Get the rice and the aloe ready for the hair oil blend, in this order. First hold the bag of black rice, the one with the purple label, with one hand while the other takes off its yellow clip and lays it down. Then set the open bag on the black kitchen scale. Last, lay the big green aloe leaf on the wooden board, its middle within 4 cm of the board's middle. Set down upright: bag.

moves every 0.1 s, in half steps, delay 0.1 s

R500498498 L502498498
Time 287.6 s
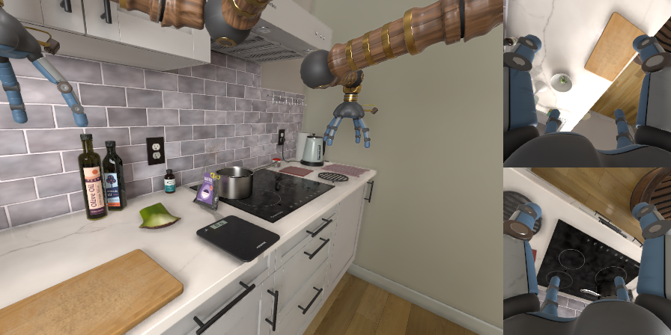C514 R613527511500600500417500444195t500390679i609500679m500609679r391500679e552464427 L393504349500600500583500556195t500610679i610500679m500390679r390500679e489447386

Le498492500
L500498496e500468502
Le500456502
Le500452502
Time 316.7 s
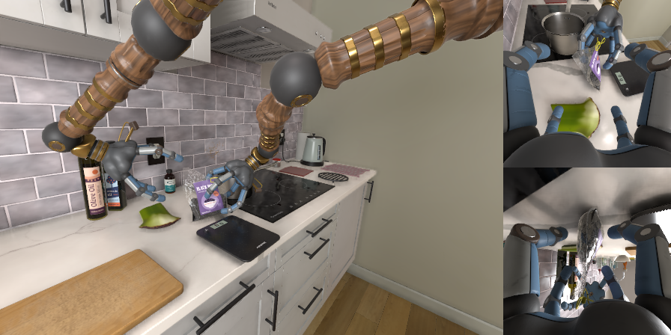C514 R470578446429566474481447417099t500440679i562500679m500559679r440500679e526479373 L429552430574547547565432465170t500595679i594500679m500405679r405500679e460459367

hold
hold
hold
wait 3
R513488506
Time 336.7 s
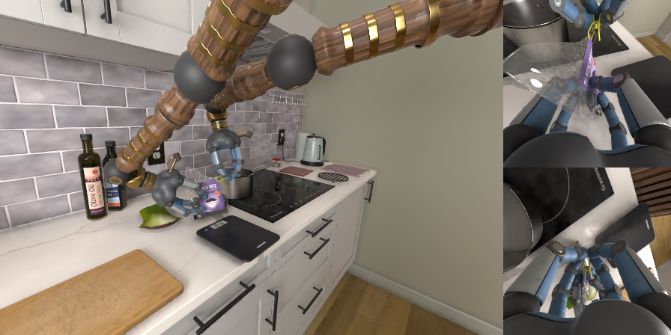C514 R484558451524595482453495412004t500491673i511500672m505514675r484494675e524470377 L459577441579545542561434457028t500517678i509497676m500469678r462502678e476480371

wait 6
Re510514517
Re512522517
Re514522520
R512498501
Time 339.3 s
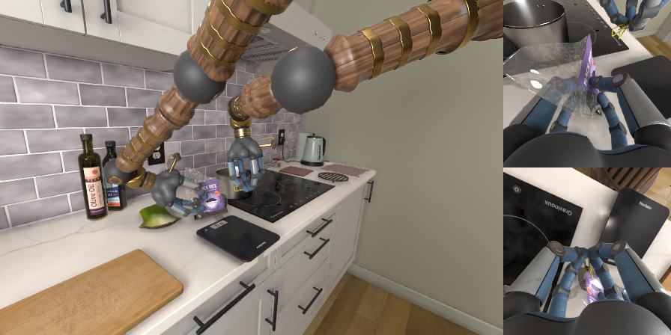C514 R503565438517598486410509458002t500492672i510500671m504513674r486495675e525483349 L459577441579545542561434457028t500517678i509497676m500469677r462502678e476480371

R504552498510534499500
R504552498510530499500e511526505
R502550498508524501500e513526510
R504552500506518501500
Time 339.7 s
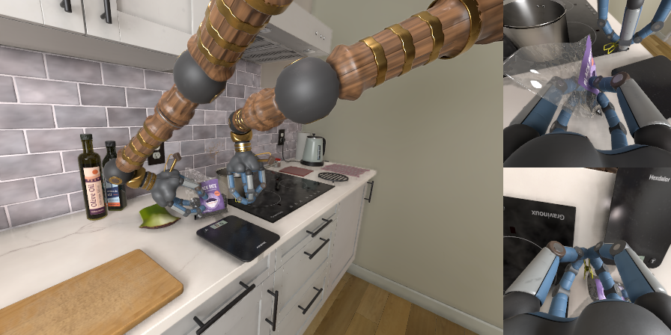C514 R503577438515598489403513481002t500492672i511500671m504513674r486495675e527487348 L459577441579545542561434457028t500517678i509497676m500469677r462502678e476480371

R504552500
R504550498t500508494i487500491m496479485r520504487
R502536498t500511493i484500489m496476483r523504485
R502522498t500510494i485500490m496478485r521504486
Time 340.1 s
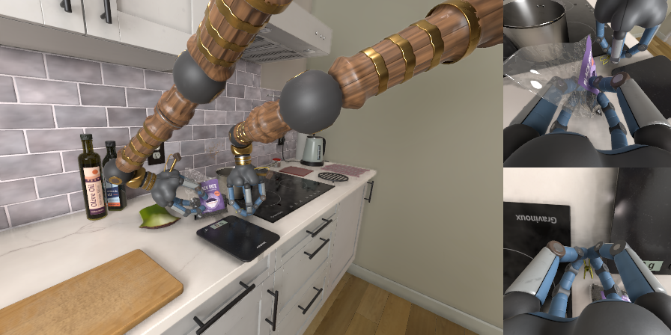C514 R503588438514598490402513487002t500492672i511500671m504513674r486495675e529492350 L459577441579545542561434457028t500517678i509497675m500469677r462502678e476480371

Rt500504498i493500496m496485491r514503492
hold
Rt500505497
Ri492500495r515504491
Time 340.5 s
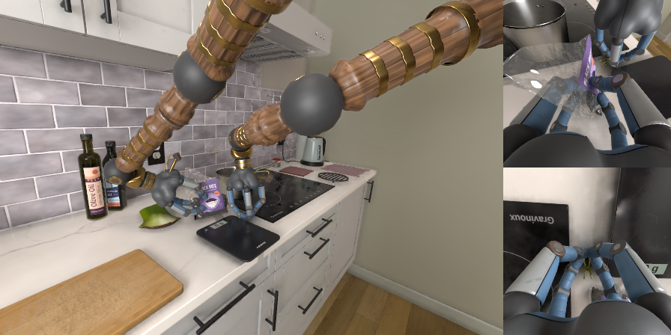C514 R503590438514598490402513487003t500491673i511500672m505514675r485494676e530493351 L459577441579545542561434457028t500517678i509497675m500469677r462502678e476480371

hold
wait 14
Rr515505490
hold
hold
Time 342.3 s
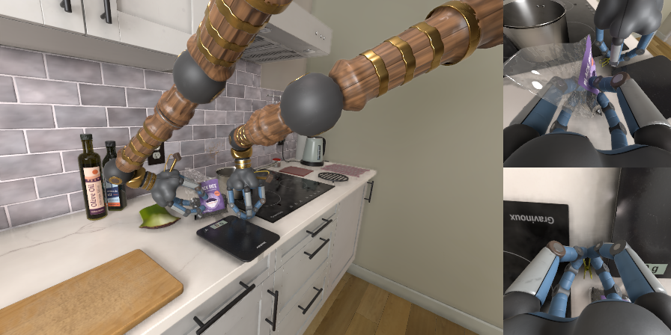C514 R503590438514598490402513487003t500491673i511500672m505514675r485494675e530493350 L459577441579545542561434457028t500517678i509497675m500469677r462502678e476480371

hold
hold
Rm495485490
hold
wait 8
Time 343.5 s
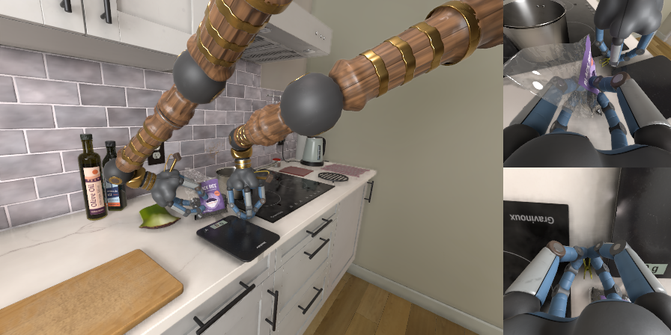C514 R503590438514598490402513487003t500491673i511500672m505514675r485494675e530493350 L459577441579545542561434457028t500517678i509498675m500470677r462502678e476480371

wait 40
Rm494485491
hold
hold
hold
hold
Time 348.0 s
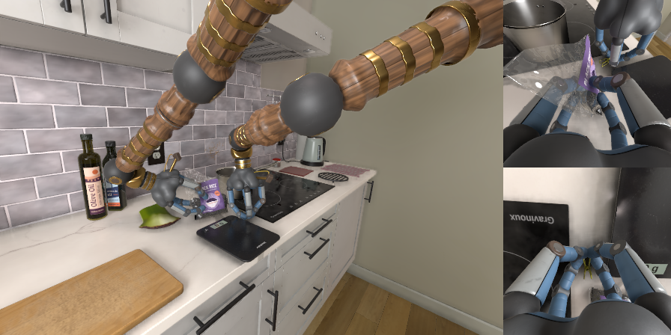C514 R503590438514598490402513487003t500491673i511500672m505514675r485494675e530493350 L459577441579545542561434457028t500517678i509498675m501469678r462502678e476480371

hold
hold
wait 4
Rt500503498i495500497m497491495r509503495 Lm499512495
Rt500501500i499500500m500499500r501500500
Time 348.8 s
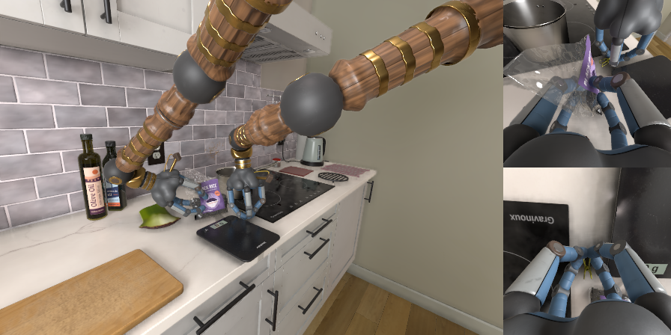C514 R503590438514598490402513487004t500491673i511500672m505514675r484494675e530493350 L459577441579545542561434457028t500517678i509498675m501470677r462502678e476480371

Rt500499500i501500500m500501500r499500500
Rt500499499i501500499m499500499r499501499
Rt500498499i502500499m497500498
Rt500497500i502500500m497500499r500503499
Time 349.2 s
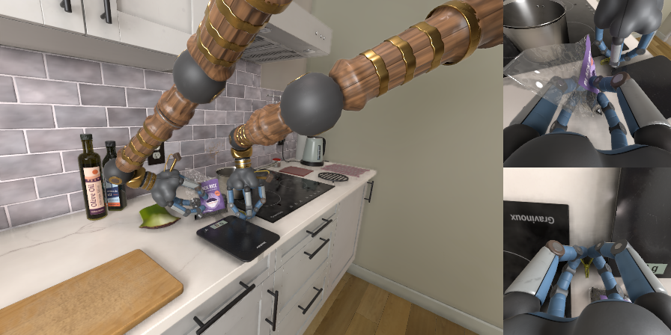C514 R503590438514598490402513487010t500489674i513500672m508518676r479491677e530493350 L459577441579545542561434457028t500517678i509498675m501470677r462502678e476480371

Rt500488502i511500503m495508500r493505500
Rt500480504i520500505m495519502r484505501
Rt500478504i522500505m494525502r478510501
Rt500485503i516500504m493527503r478507502
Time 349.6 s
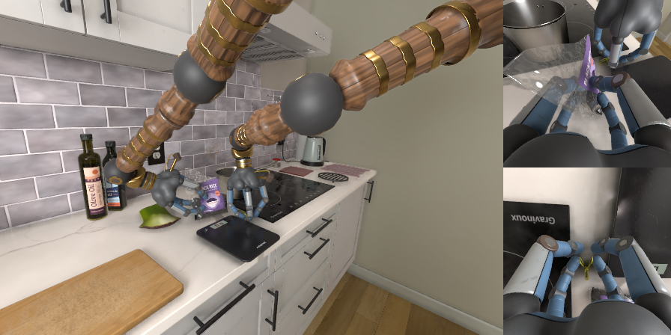C514 R503590438514599490402512487031t500473676i527500675m503525675r471494676e530493351 L459577441579545542561434457028t500517678i509498675m501470677r462502678e476480371

Rt500492502m495525504r481508503
R500504498500500500500m498520504r484505504
R500504498m501516505
Rt500499500r488502504
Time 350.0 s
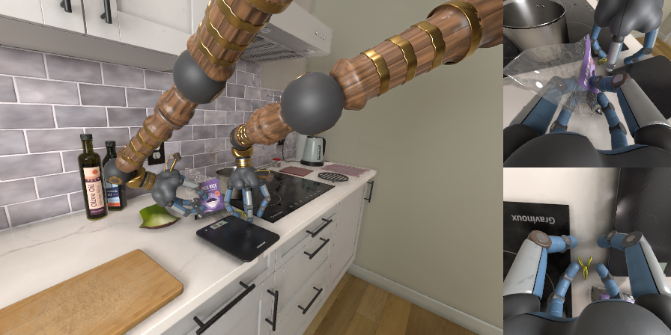C514 R503589438513599490402512487060t500462679i538500678m496542676r459503676e530492350 L459577441579545542561434457028t500517678i509498675m501470677r462502678e476480371

R502504498m503512505r489501505
R502504498r490500505
R500504500m504510505r491498505
R500504498m505509505
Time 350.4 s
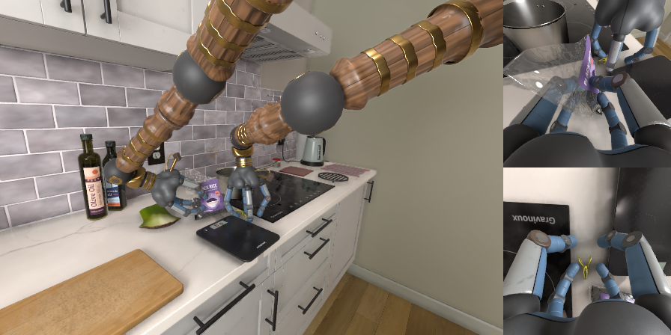C514 R503589438513599490401512487062t500461679i538500678m496544678r458504678e530492350 L459577441579545542561434457028t500517678i509498675m501470677r462502678e476480371

R502504498m505508505r491497504
Rm506508504
R504496498m507508504r492497503
R504476498m507508504r492497503
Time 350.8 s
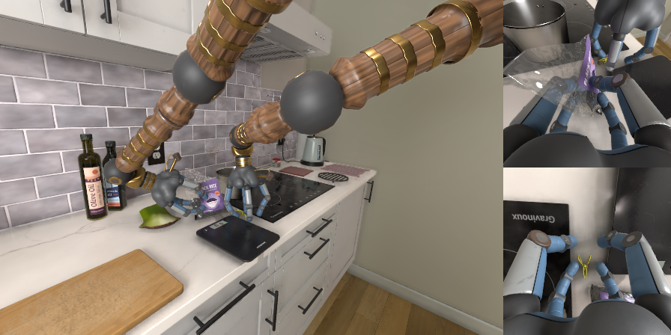C514 R503588438513599490401511487061t500461679i538500678m497543680r458503680e530492350 L459577441579545542561434457028t500517678i509498675m501470677r462502678e476480371

R504450498m507506502r494495502
R504426498m504500500r500497500e486476498
R508414501m499492497r508500498e486472500
R515412506m496490497r509501497e485470504
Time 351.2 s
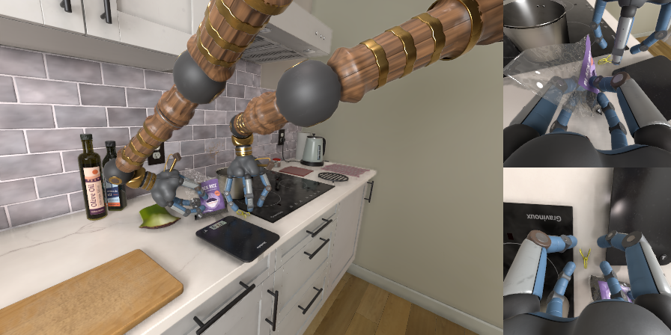C514 R503577438513599490402512487067t500461679i538500678m504549682r452498682e528488348 L459577441579545542561434457028t500517678i509498675m501470678r462502678e476480371

R524416515m496492497 L504488496
R539424527 L507470495
R556434541r502501499 L511452489
R573450551 L520442480
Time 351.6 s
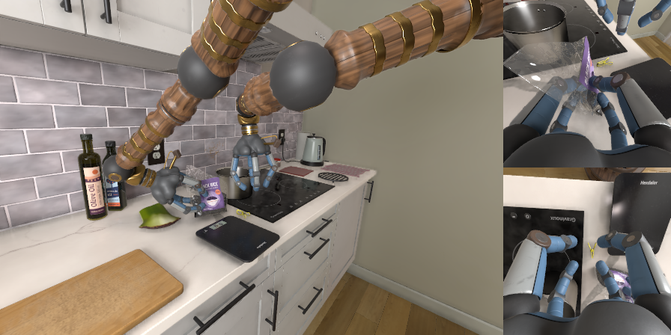C514 R509559442513599490402512487058t500461679i538500678m500540679r460500679e525482347 L459573440579545542561434457027t500517678i509498675m501470677r462502678e478477374

R580460555e500496556 L530444469500498500500
R584470558e505502561 L542452452500496500500
R584476558e507504565 L553468438498494500500
R584476558e508500567 L562484429498494498500
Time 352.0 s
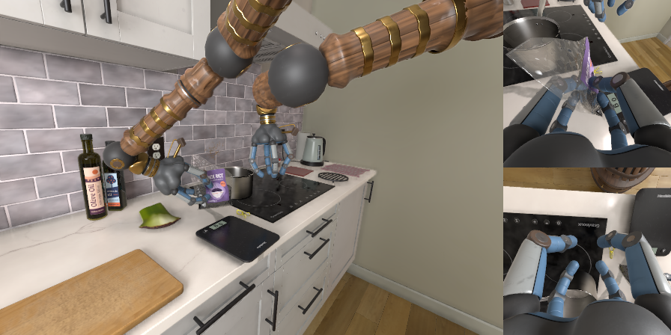C514 R526551455513599490402512487058t500461679i538500678m500539679r461500679e524480356 L466562432576546545564435459026t500516677i510499676m502470677r463502678e490465383

R582476558e510500568 L565496423500496498500t500493496
R580478555 L565500423500496498500e527478511
R569482548 L567500423500494498500i490501494e519472510
R550486534 L565498423500494498500e525484509
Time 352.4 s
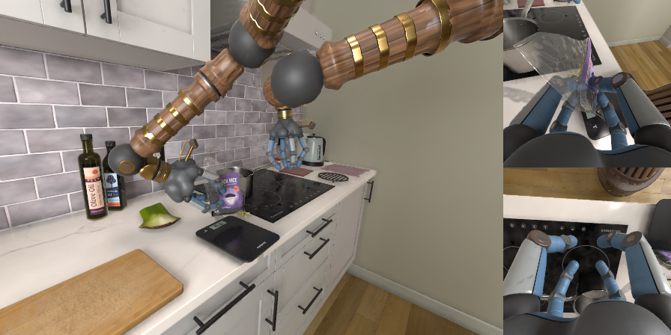C514 R543547468513599489402512487058t500461679i538500678m500539679r461500679e526480369 L480562417574546550566435463026t500516677i511499676m502470677r463502678e502458388

R532490520 L563504427498496498500e521490506
L554512436498496498500e492492499
L540524450e484504496
L524540468e477524491
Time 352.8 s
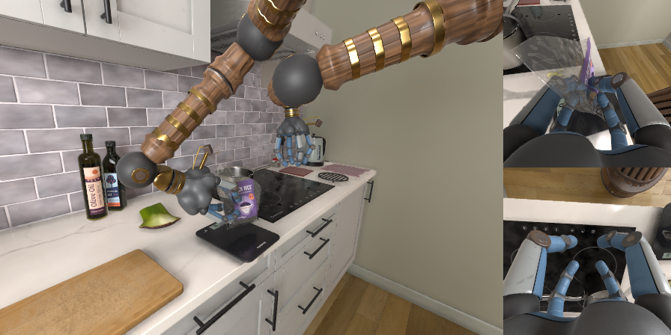C514 R549545472513599489402512487058t500461679i538500678m500539679r461500679e527480375 L492563403571546553567434466026t500516677i511498676m502470677r463501678e507453390

R500500498 L512544481e473524491
L505534493e469514490
L504520496e477508493
L504508496e488502497
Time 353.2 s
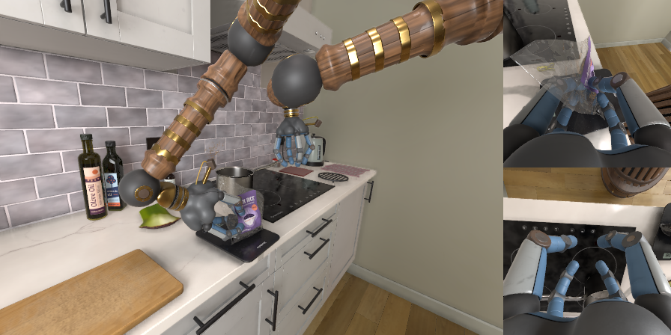C514 R548545472514599490402512487058t500461679i538500678m500539679r461500679e527480375 L494572400572545553567434466026t500516677i511498676m502470677r463502678e502457388

Lr514498495
hold
hold
L502498500
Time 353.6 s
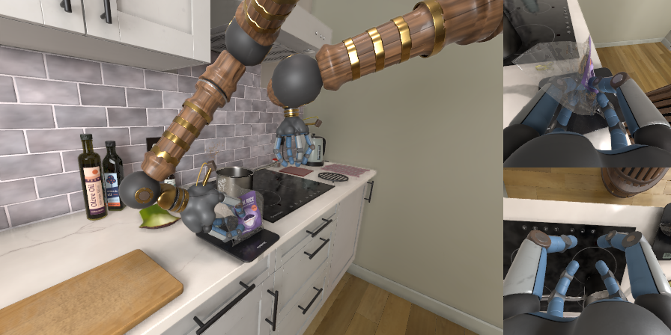C514 R548545472514599490402512487058t500461679i538500678m500539679r461500679e527480375 L494572399572545553567434466025t500515677i511498676m502470677r464502678e500457388

hold
hold
hold
hold
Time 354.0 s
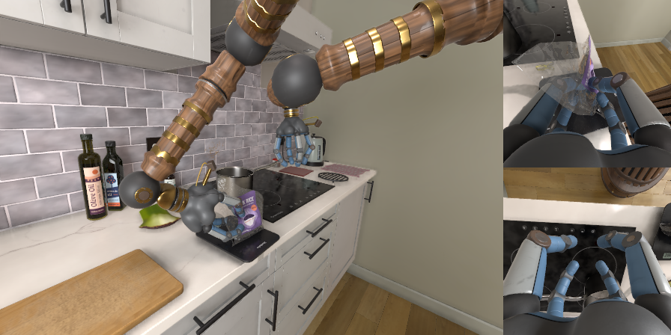C514 R548545472514599490402512487058t500461679i538500678m500539679r461500679e527480375 L494572399572545553567434466025t500515677i511498676m502470677r464502678e500457388

hold
hold
hold
hold
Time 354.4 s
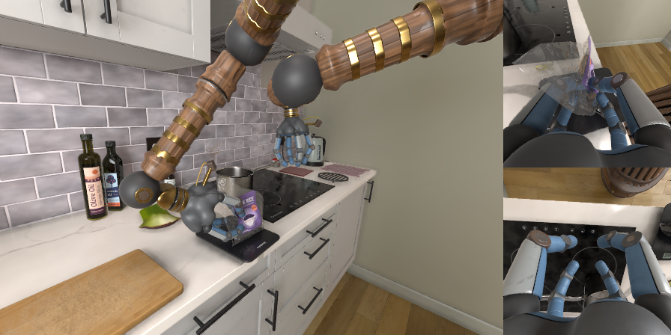C514 R548545472514599490402512487058t500461679i538500678m500539679r461500679e527480375 L494572399572545553567434466025t500515677i511498676m502470677r464502678e500457388

hold
hold
hold
hold
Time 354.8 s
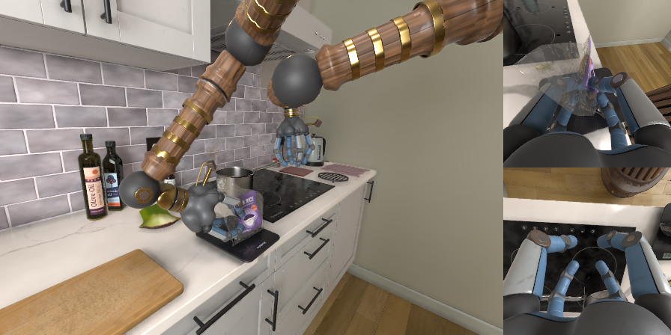C514 R548545472514599490402512487058t500461679i538500678m500539679r461500679e527480375 L494572399572545553567434466026t500516677i511498676m502470677r464502678e500457388

hold
hold
hold
hold
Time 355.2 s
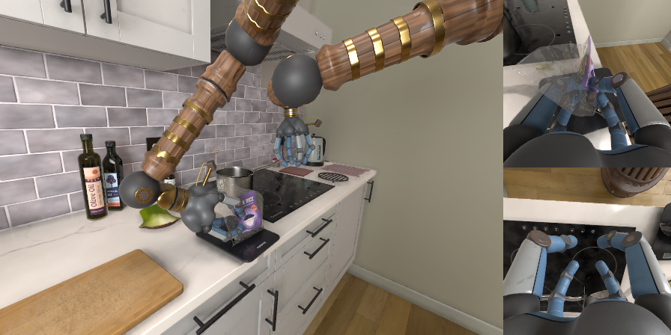C514 R548545472514599490402512487058t500461679i538500678m500539679r461500679e527480375 L494572399572545553567434466026t500516677i511499676m502470677r464502678e501457388

hold
hold
hold
hold
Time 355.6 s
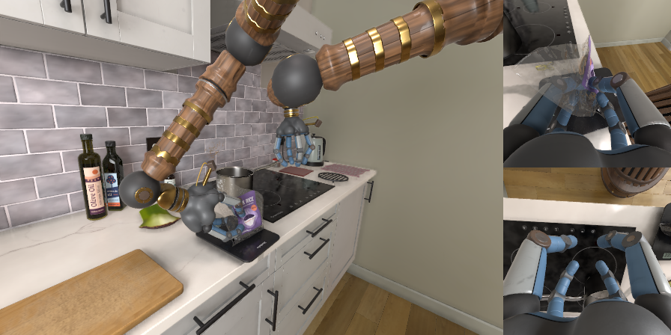C514 R548545472514599490402512487058t500461679i538500678m500539679r461500679e527480375 L494572399572545553567434466026t500516677i511499676m502470677r464502678e501457388

hold
hold
hold
hold
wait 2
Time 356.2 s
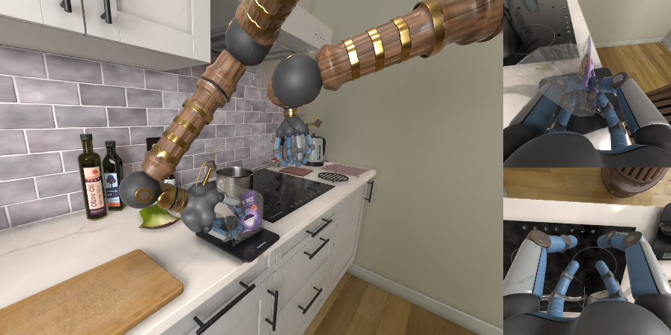C514 R548545472514599490402512487058t500461679i538500678m500539679r461500679e527480375 L494572399572545553567434466026t500516677i511499676m502470677r464502678e501457388

hold
hold
hold
hold
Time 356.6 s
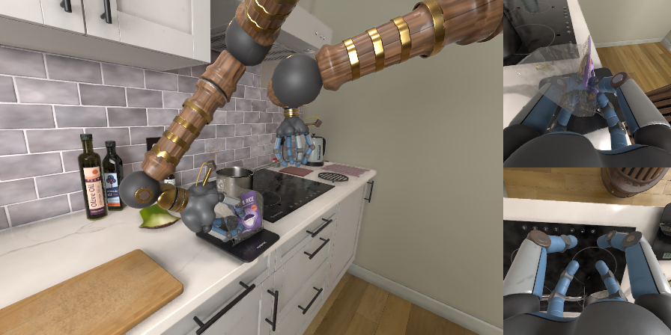C514 R548545472514599490402512487058t500461679i538500678m500539679r461500679e527480375 L494572399572545553567434466026t500516677i511499676m502470677r464502678e501457388

hold
hold
hold
hold
hold
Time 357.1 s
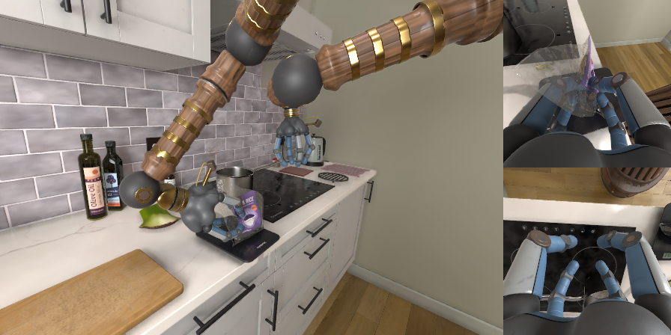C514 R548545472514599490402512487058t500461679i538500678m500539679r461500679e527480375 L494572399572545553567434466026t500516677i511499676m502470677r464501678e501457388

hold
hold
hold
hold
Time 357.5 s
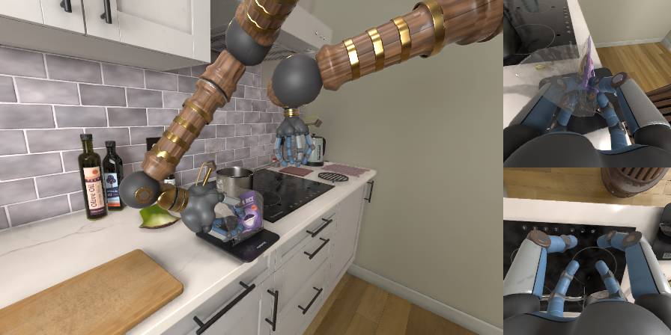C514 R548545472514599490402512487058t500461679i538500678m500539679r461500679e527480375 L494572399572545553567434466026t500516677i511499676m502470677r464501678e501457388

hold
hold
hold
hold
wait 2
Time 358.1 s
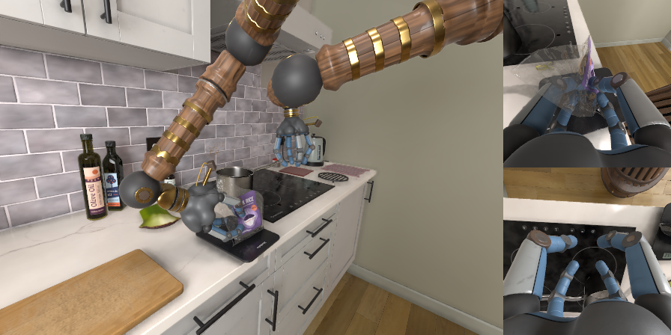C514 R548545472514599490402512487058t500461679i538500678m500539679r461500679e527480375 L494572399572545553567434466026t500516677i511499676m502470677r464501678e501457388

hold
hold
hold
hold
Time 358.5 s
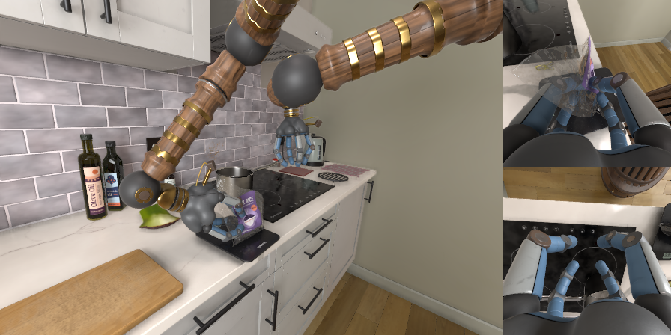C514 R548545472514599490402512487058t500461679i538500678m500539679r461500679e527480375 L494572399572545553567434466026t500516677i511499676m502470677r464501678e501457388

hold
hold
hold
hold
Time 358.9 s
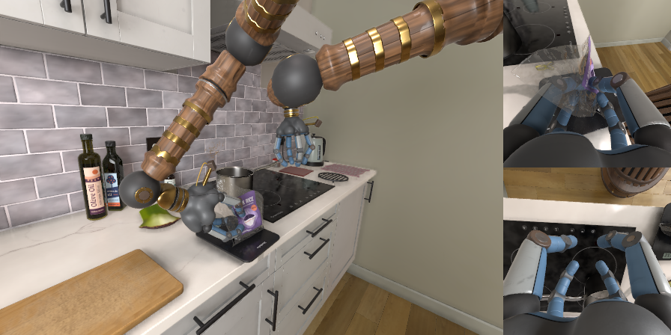C514 R548545472514599490402512487058t500461679i538500678m500539679r461500679e527480375 L494572399572545553567434466026t500516677i511499676m502470677r464501678e501457388

hold
hold
hold
hold
